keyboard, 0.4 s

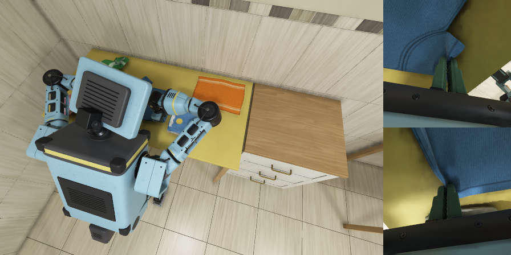R -194 946 500, -1 100 -5, 27 5 96, 3. L -423 933 502, -2 100 -6, 18 -5 -98, 5. Base. Camera 1787, 0 90 43, 100 1 0

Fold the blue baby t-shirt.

R> d2 r13 w9 k5 j2 x3 L> d7 r33 w25 k5 e10 z2
